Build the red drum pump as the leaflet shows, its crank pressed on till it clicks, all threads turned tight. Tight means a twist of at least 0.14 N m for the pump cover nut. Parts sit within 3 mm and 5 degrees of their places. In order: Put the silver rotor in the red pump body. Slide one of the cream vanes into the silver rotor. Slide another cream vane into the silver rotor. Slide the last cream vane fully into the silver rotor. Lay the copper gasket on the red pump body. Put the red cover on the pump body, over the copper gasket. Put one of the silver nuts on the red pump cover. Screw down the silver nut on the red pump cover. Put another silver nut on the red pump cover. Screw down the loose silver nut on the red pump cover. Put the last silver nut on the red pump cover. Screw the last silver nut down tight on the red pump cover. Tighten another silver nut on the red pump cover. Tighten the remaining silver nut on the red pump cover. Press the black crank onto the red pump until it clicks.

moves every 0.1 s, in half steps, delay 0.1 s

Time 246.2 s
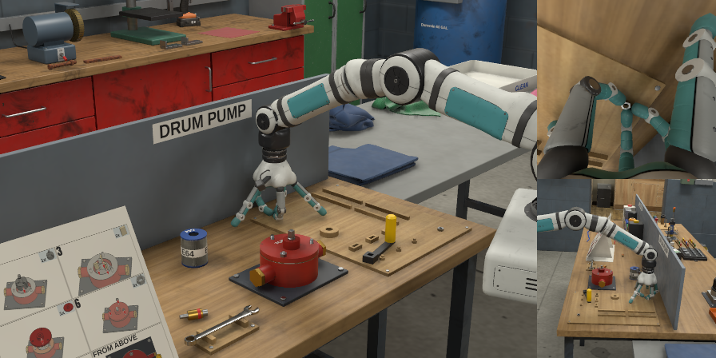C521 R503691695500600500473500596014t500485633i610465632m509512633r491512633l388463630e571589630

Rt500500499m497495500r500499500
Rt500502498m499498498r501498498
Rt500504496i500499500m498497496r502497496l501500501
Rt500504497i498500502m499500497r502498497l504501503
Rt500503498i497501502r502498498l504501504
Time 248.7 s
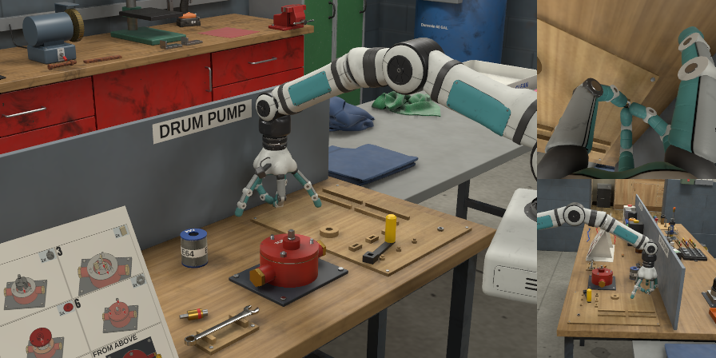C521 R504682694500600499473501596009t500488633i599468639m507510632r492510632l401468639e572583628

R517418442500492500500
R521432430500490500500
R523448420500488500500
R524460412500486500500
R526470406500484500500
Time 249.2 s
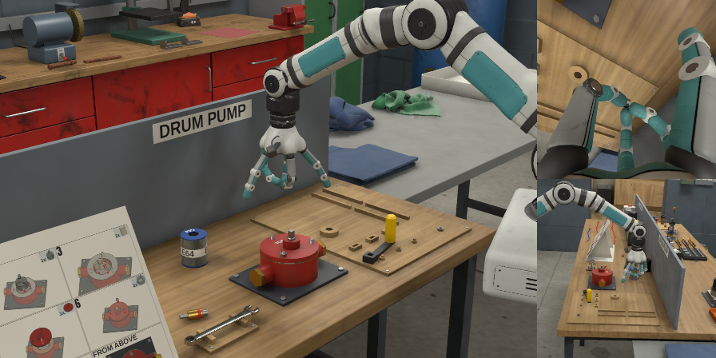C521 R508664675499600500463499593008t500488633i599468639m507510632r492510632l401468639e578560617

R526478402498484498500
R526486402498486498500
R528494401498486500500t500503498i500500501r502498498l501500501
R528502401498484500500i499500501
R528510403500484500500i498501502l502501501
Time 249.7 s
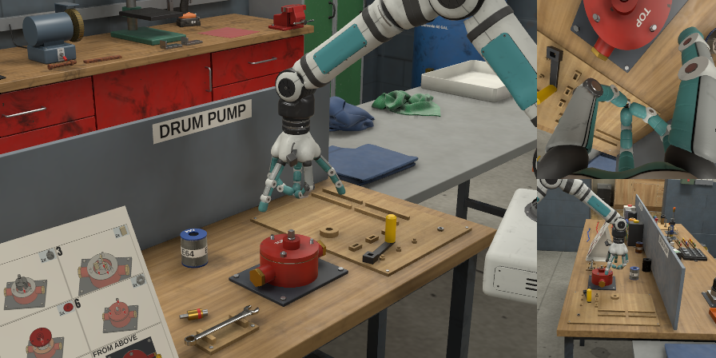C521 R514660651500600500451500587008t500488633i599468639m507510632r493510632l401468639e586543602

R526518408500486500500i497501502m498497498l502501502
R524524416498486500500i497501502l503501502
R521530432498488500500m498498498
R515528450498492500500t500502498i499500500l501500500
R509522468i502499499l498499499
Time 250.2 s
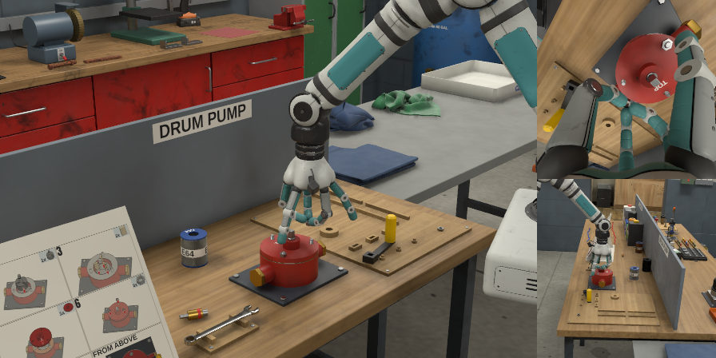C521 R521667625500600500439500579008t500488633i596469642m507510632r493510632l404469642e590537592

R508516484500498500500l497499498
Rt500502499i503499498
hold
hold
hold
